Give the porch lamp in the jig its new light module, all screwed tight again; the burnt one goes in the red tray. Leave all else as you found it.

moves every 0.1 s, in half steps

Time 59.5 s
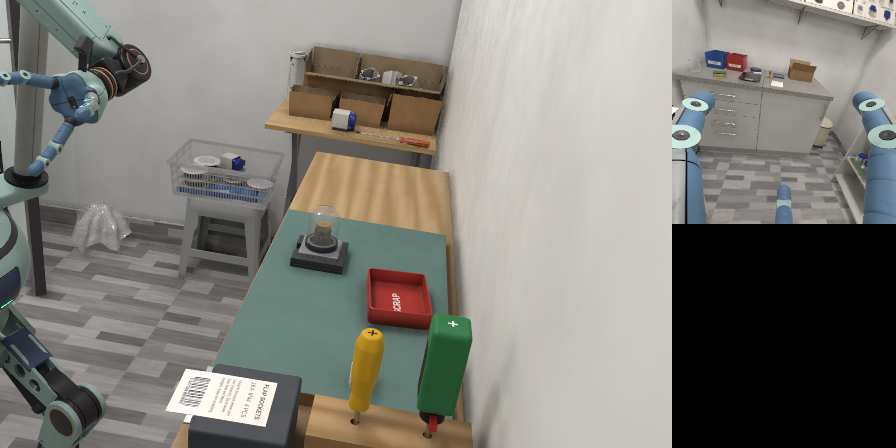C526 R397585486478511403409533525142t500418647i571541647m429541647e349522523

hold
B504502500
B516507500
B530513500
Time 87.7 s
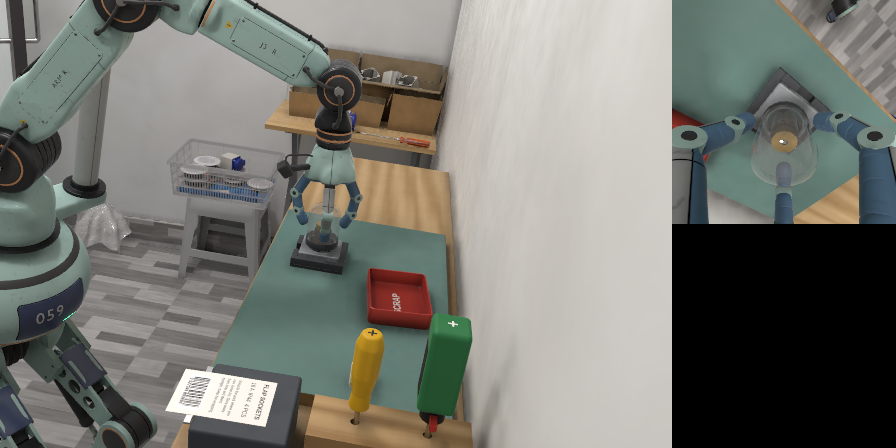C526 R508629516500600500508500600066t500459646i536521646m464520646e424539518

R500500500500608500500
R500500500500610500500
R500502500502610499500
R500500500502610499500
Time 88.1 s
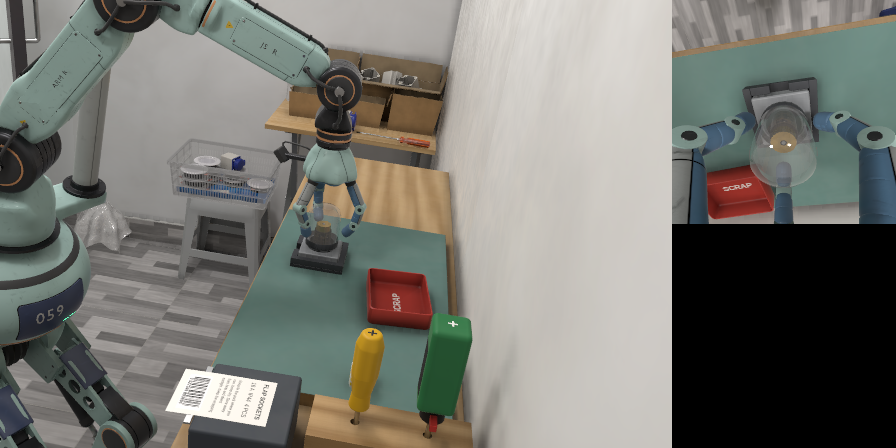C526 R508629516500600499579500562066t500459646i536521646m464520646e424539518

R500500500502610499500
R500500500502610499500
R500500500502610499500
R500500500503610500500
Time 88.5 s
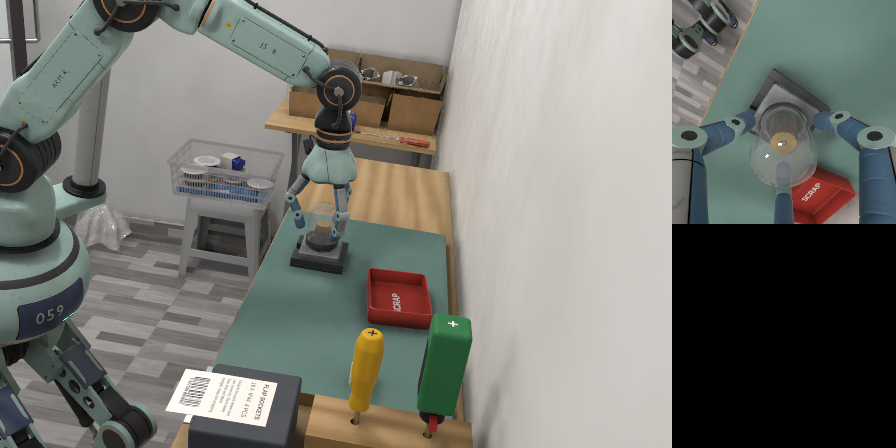C526 R508629516500600499599500483066t500459646i536521646m464520646e424539518

R500500500503610500500
R500500500502610499500
R500500500500610500500
R500500500500608500500
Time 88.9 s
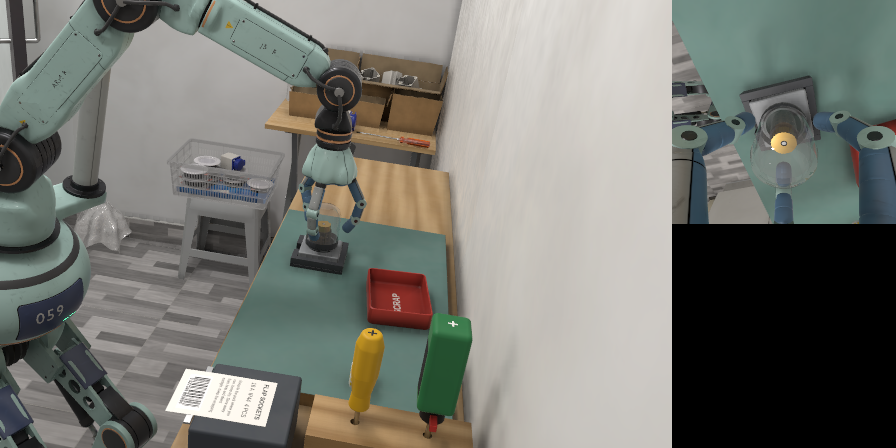C526 R508629516500600500554500416066t500459646i536521646m464520646e424539518

R500500500502610499500
R500498500502610499500
R500500500502610499500
R500500500500610500500
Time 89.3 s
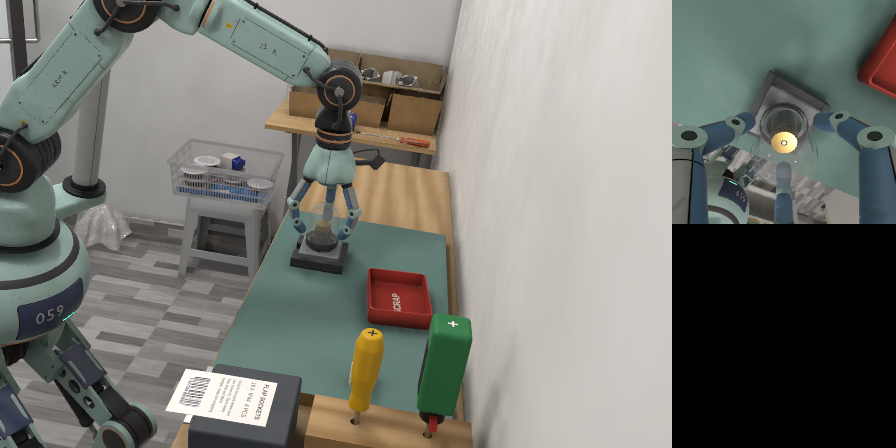C526 R508629516500600500475500403066t500459646i536521646m464520646e424539518

R500500500500612500500
R500500500502612499500
R500500500502610499500
R500500500500602500500
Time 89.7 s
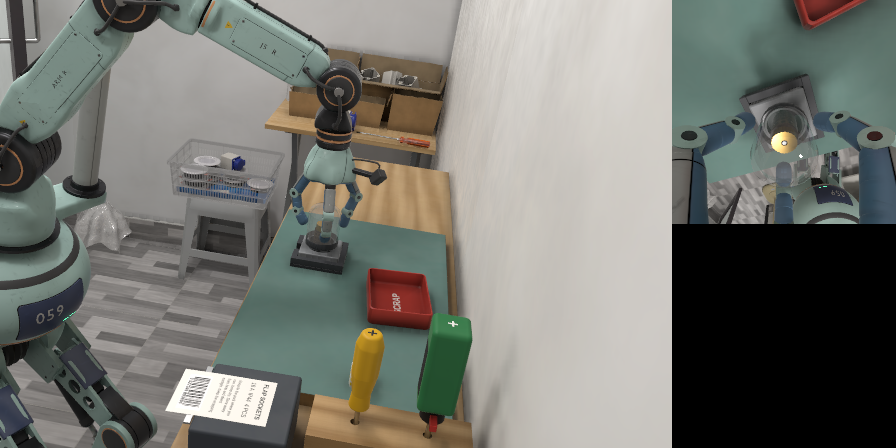C526 R508629516500600500411500454066t500459646i536521646m464520646e424539518

R500500500500562500500
R500500500500522500500
hold
hold
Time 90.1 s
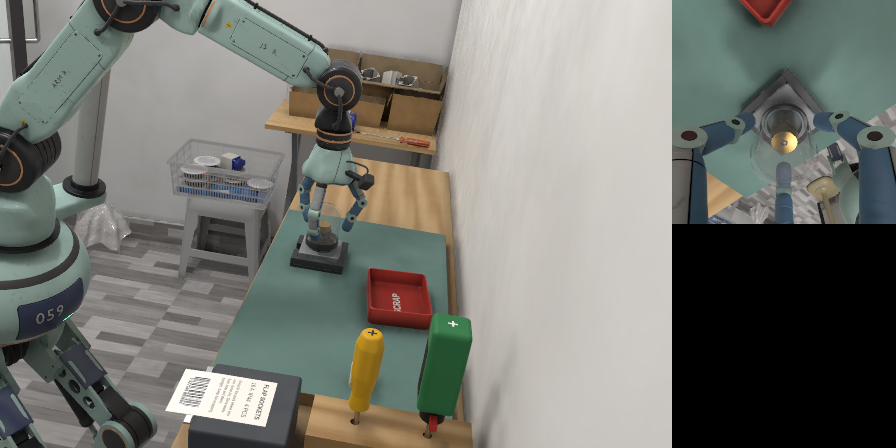C526 R508629516500600500402500481066t500459646i536521646m464520646e424539518

hold
hold
hold
R500502500
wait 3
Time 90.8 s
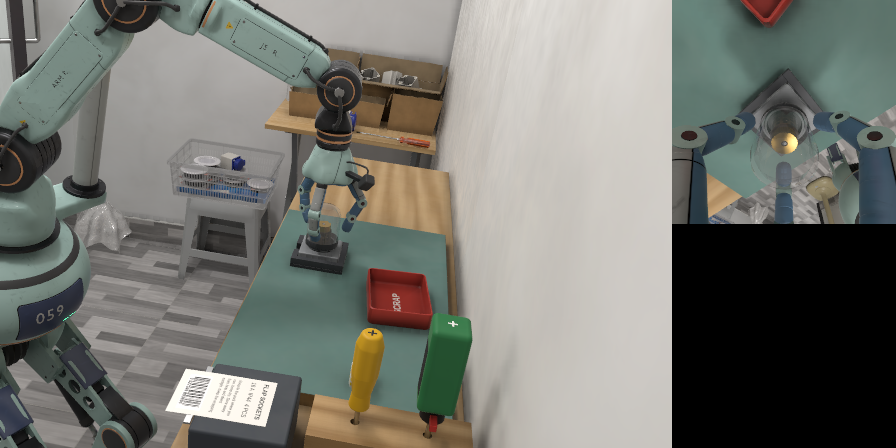C526 R508630516500600500402500481066t500459646i536521646m464520646e424539518

Rt500511500i490494500m510495500
hold
Rt500510500i491494500m510495500
Rt500504499i493496498m506497498
Rt500512495i483490493m516490493
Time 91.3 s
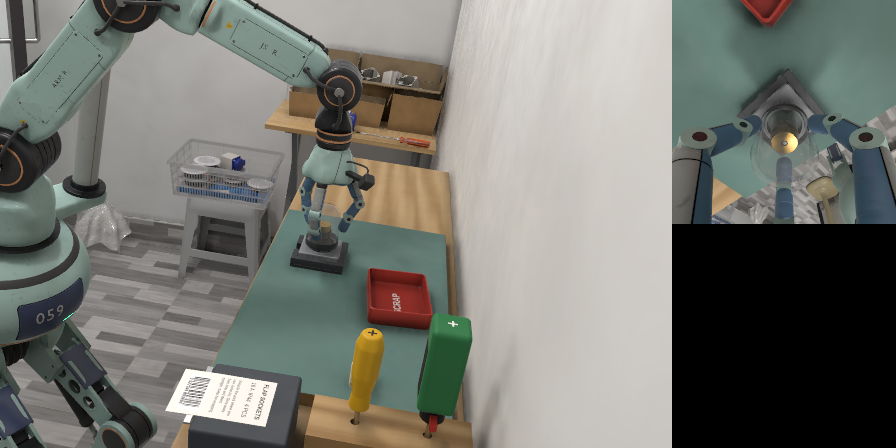C526 R508629516500600500402500481053t500466647i530518647m470518647e424539518

Rt500520491i473484486m525485487
R500500500500476500500t500521492m525485488
R500498500500432500500m525486488
R500498500500402500500i475485488
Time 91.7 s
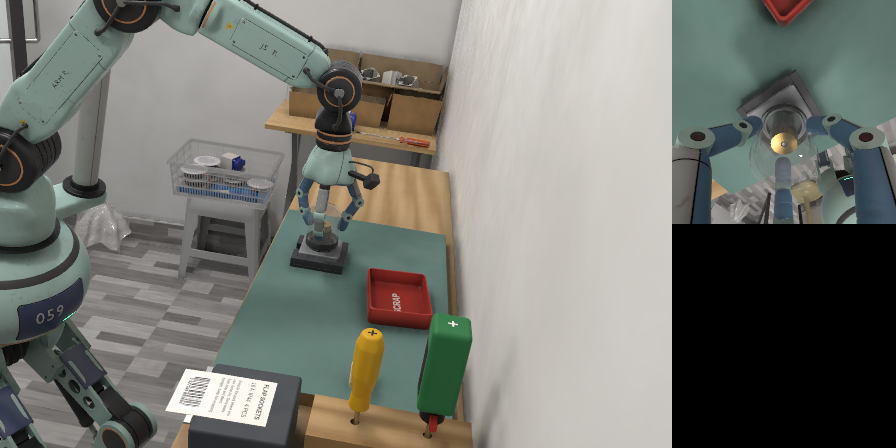C526 R508630516500600500409500458051t500467646i529517646m470516646e424539518

R500498500498392501500m526487488
R500498500498390501500
R500498500500390500500
R500498500500390500500
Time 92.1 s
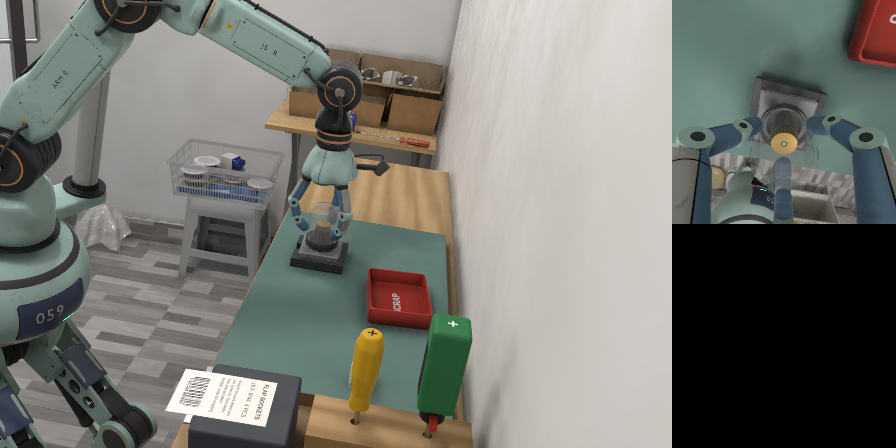C526 R508630516500600500469500405051t500467646i529517646m470516646e424539518

R500498500497390500500
R500498500497392500500
R500500500500392500500
R500500500498390501500
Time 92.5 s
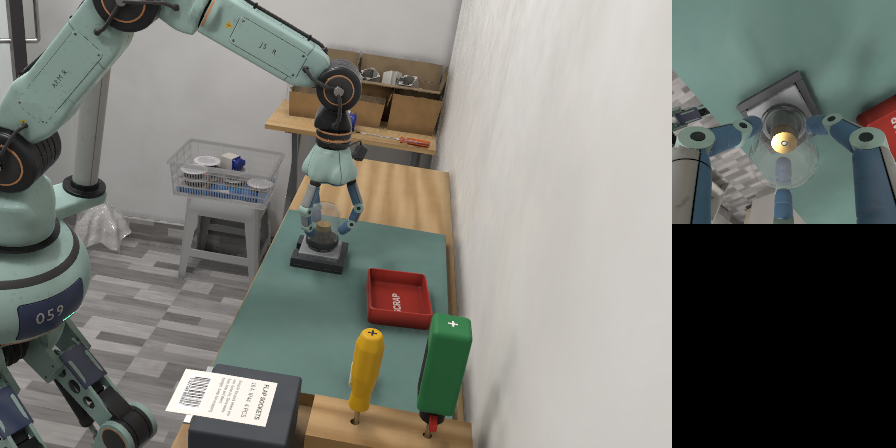C526 R508629516500600500549500413051t500467646i529517646m471516646e424539518

R500500500498392501500
R500494500500416500500
R502488499500458500500
R500486500
